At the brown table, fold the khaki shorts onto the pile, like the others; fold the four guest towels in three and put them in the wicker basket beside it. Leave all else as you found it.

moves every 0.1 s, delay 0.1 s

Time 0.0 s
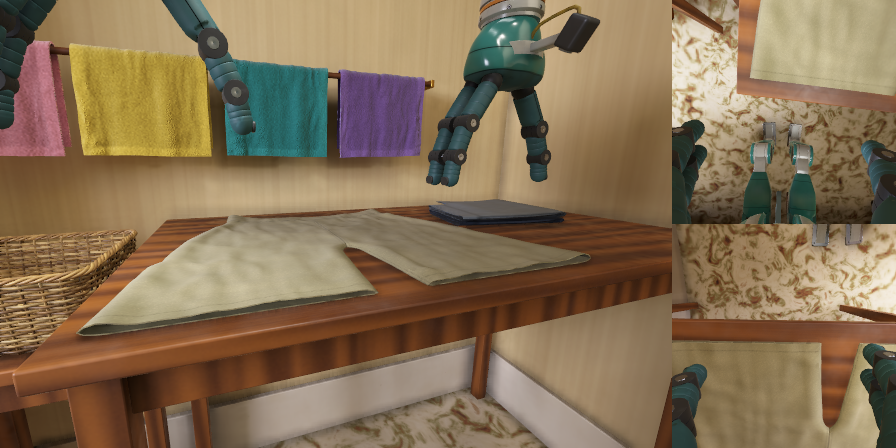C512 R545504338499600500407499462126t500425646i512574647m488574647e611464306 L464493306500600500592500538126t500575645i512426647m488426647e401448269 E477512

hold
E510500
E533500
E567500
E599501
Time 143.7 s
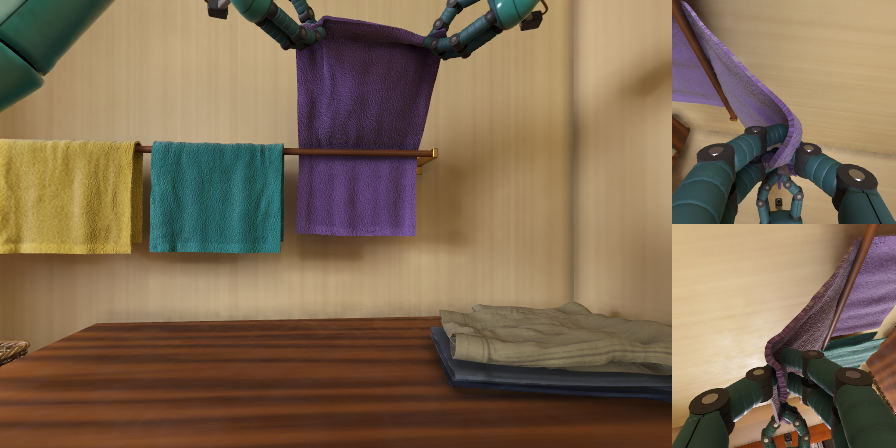C500 R539426373431515571502598481000t500493646i512505647m488504647e618452278 L491426370563508577500400510000t500507646i512495647m488495648e423485299 E496500

R501477499503500501500 L500476499502500499500
R501476499504500501500 L500476498
R500477498504500500500 L499476497502500500500
R501476498504501500500 L499475497502499500500
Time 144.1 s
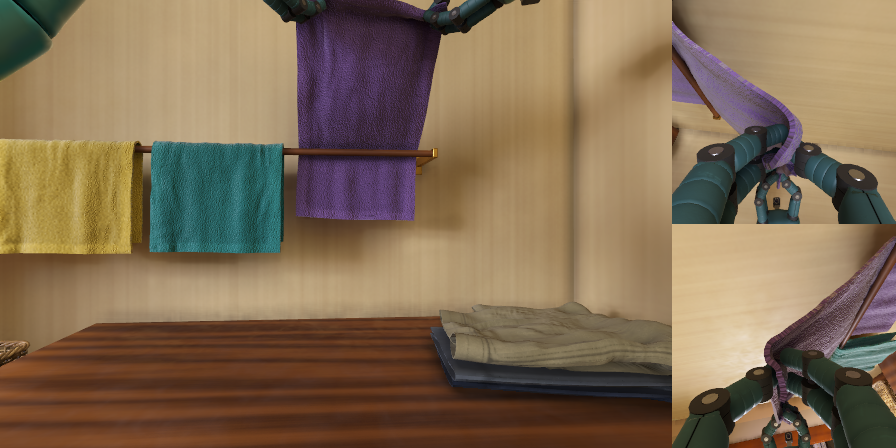C500 R539417373431511571501599485000t500493646i512505647m488504647e616450279 L491417370563506577500400508000t500507646i512495647m488495648e425477300 E496500

R501474497504501501500 L499475497503499500500
R501473496504500501500 L500474496503500500500
R501473496505500500500 L500472496503500500500
R501472496505500500500 L499471495504499500500
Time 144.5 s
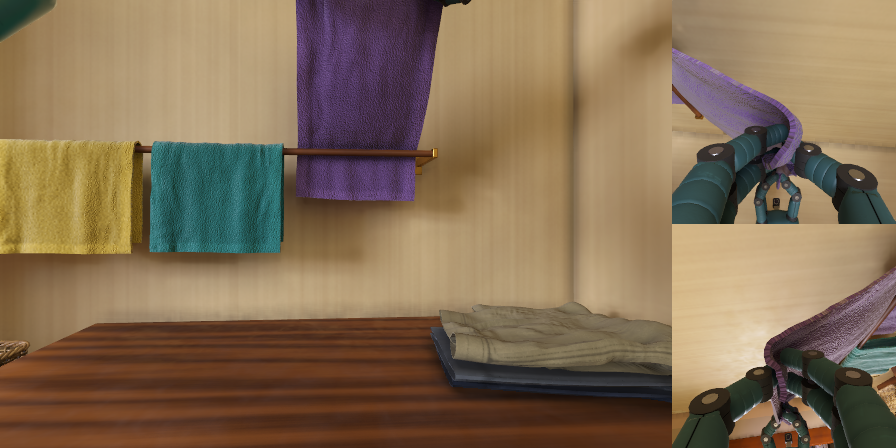C500 R539404371431506572500600492000t500493646i512505647m488504647e613448280 L491404369563503578500400503000t500507646i512495647m488495648e426469300 E496500

R501472495505500501500 L500472494504499500500
R501472494505500501500e495489499 L500473494503499500500
R501472495505501500500 L500473494503499500500
R501473495505501500500 L500473494504499500500
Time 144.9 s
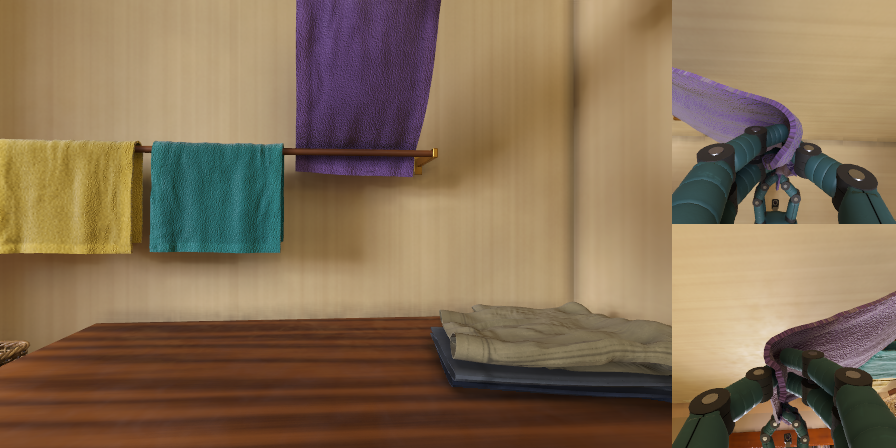C500 R539394370431501572500600498000t500493646i512505647m488504647e611444281 L491393367562499578500400499000t500507646i512495647m488495648e428460299 E496500

R501476495504500501500 L499474495504499500500
R501477495504500501500 L499476495503499500500
R501478495504500500500 L500478495503499500500
R501480496504500500500 L500481495503499500500
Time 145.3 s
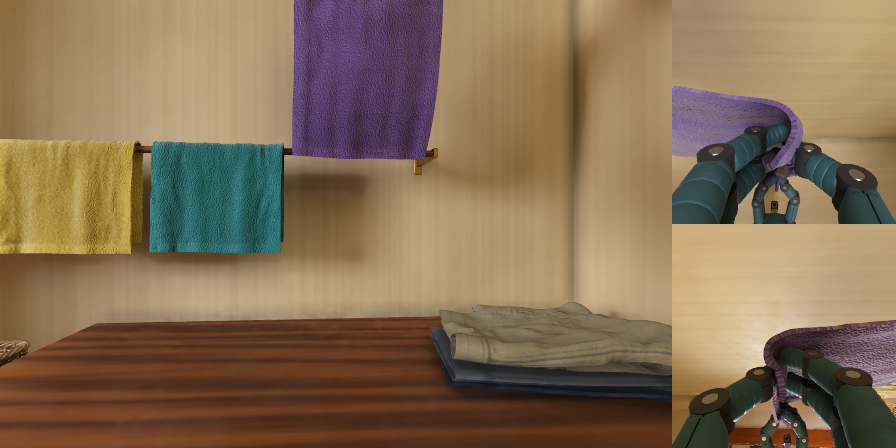C500 R539381367431496572500600506000t500493646i512505647m488504647e607440282 L491381364561495579500400493000t500507646i512495647m488495648e430452297 E496500

R501483496503500501500 L500483496503499500500
R501486497502501501500 L499486497e506490498
R501489498502501500500 L500489498501500500500
R501494499 L500494498
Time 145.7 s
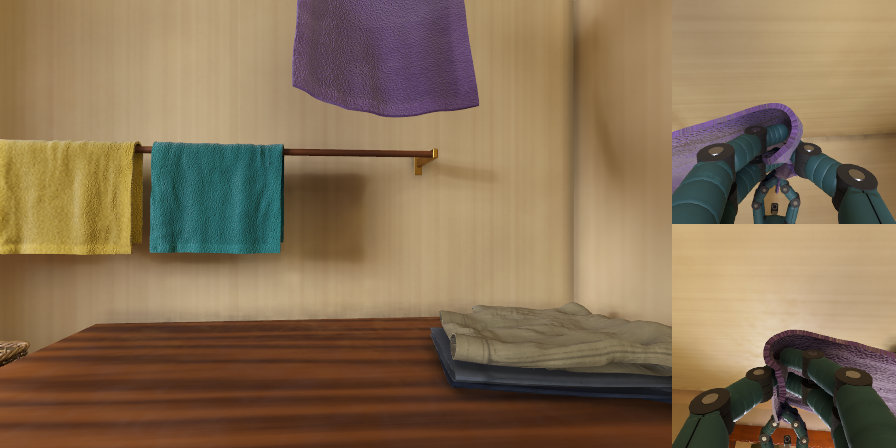C500 R540374365431492572499600510000t500493646i512505647m488504647e605437282 L491374362560493580501400490000t500507646i512495647m488495648e432447296 E496500

hold
hold
R500500500
L499500500
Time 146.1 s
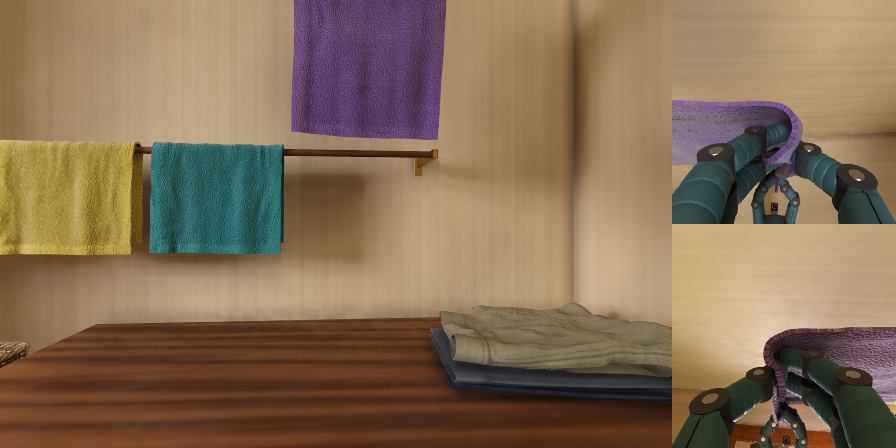C500 R540374365431492572499599511000t500493646i512505647m488504647e604436282 L491373362560492579501401490000t500507646i512495647m488495648e433446295 E496500

hold
hold
hold
hold
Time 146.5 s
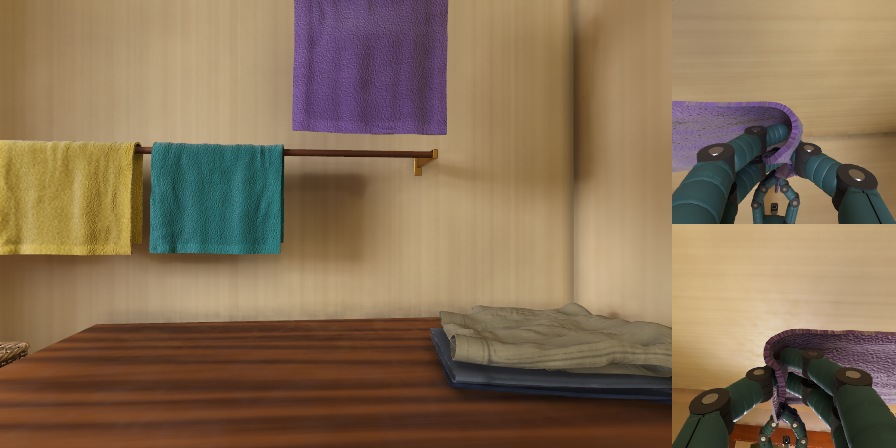C500 R540374365431492572499599511000t500493646i512505647m488504647e604436282 L491373362560492579501401490000t500507646i512495647m488495648e433445295 E496500

hold
hold
hold
hold
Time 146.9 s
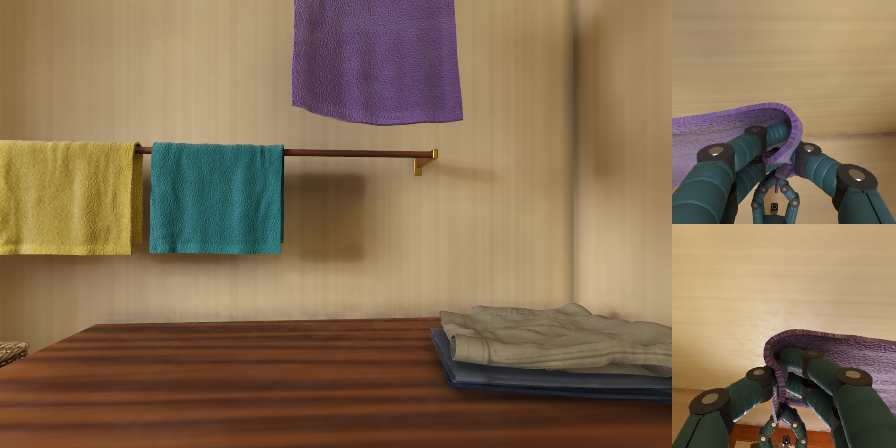C500 R540373365431492572499599511000t500493646i512505647m488504647e604436282 L491373362560492579501401490000t500507646i512495647m488495648e433446295 E496500

hold
hold
hold
hold
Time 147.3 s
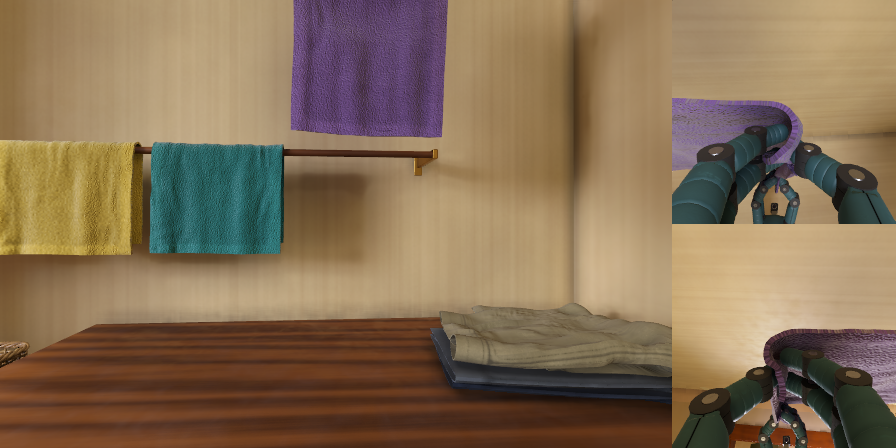C500 R540373365431492572499599511000t500493646i512505647m488504647e604436282 L491373362560492579501401490000t500507646i512495647m488495648e433445295 E496500

hold
hold
hold
hold
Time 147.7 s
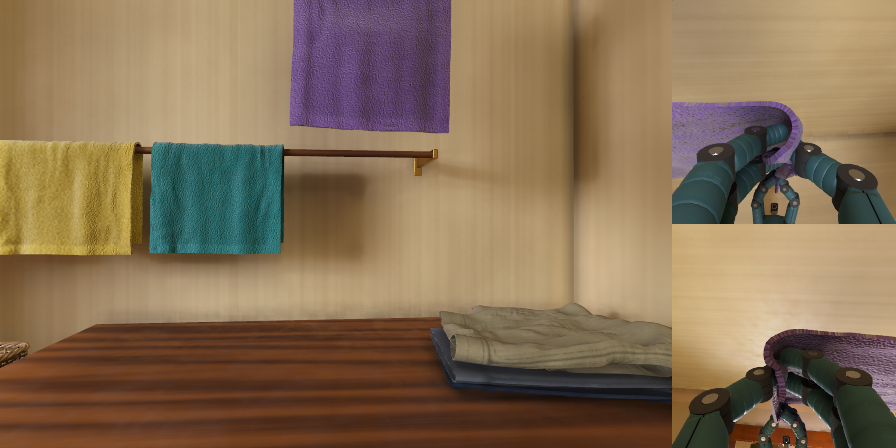C500 R540373365431492572499599511000t500493646i512505647m488504647e604436282 L491373362560492579501401490000t500507646i512495647m488495648e433445295 E496500

hold
hold
hold
hold
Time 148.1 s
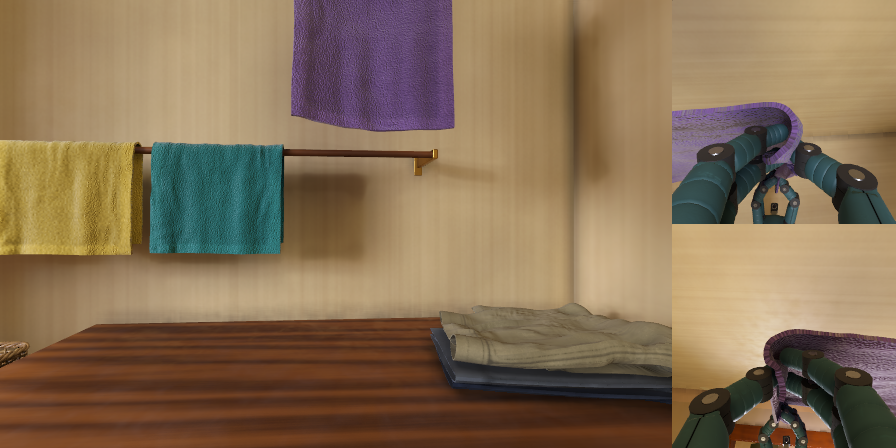C500 R540374365431492572499599511000t500493646i512505647m488504647e604436282 L491373362560492579501401490000t500507646i512495647m488495648e433445295 E496500

hold
hold
hold
hold
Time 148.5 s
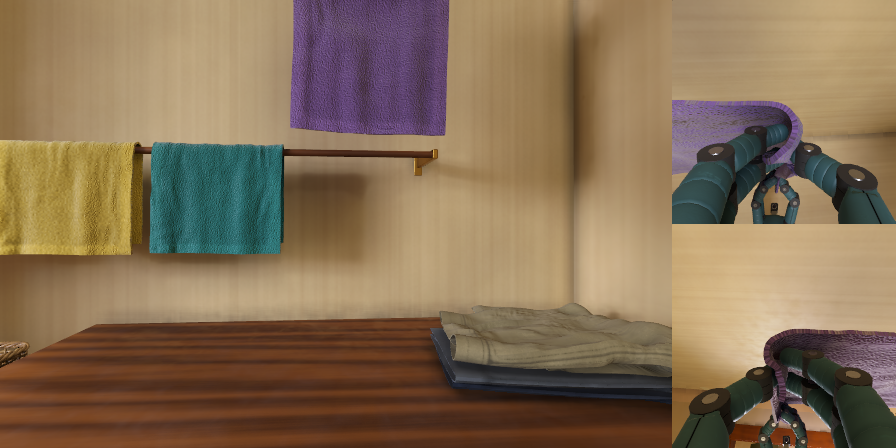C500 R540374365431492572499599511000t500493646i512505647m488504647e604436282 L491373362560492579501401490000t500507646i512495647m488495648e433445295 E496500

hold
hold
hold
hold
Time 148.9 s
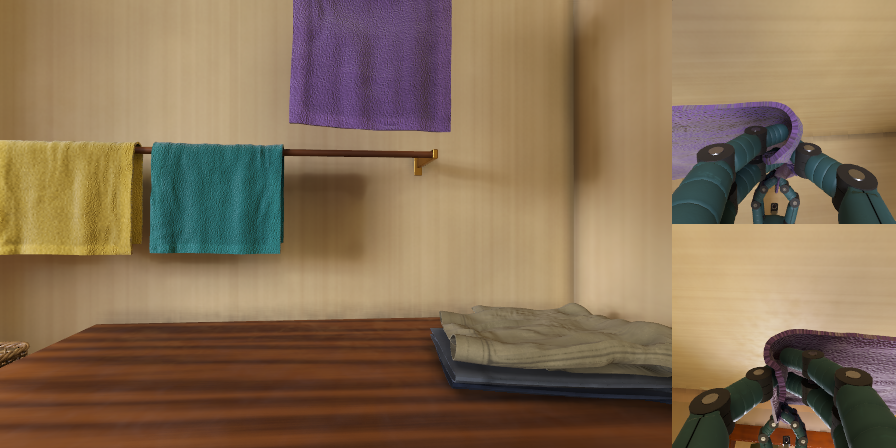C500 R540374365431492572499599511000t500493646i512505647m488504647e604436282 L491373362560492579501401490000t500507646i512495647m488495648e433445295 E496500

hold
hold
hold
hold
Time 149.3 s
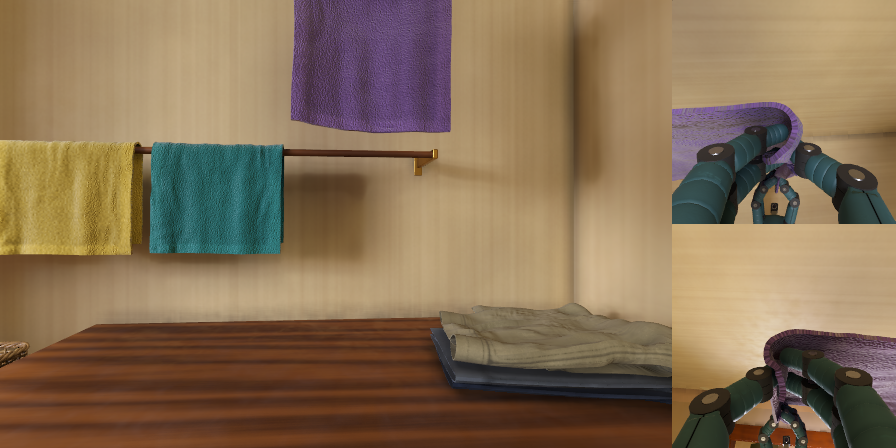C500 R540374365431492572499599511000t500493646i512505647m488504647e604436282 L491373362560492579501401490000t500507646i512495647m488495648e433445295 E496500

hold
hold
hold
hold
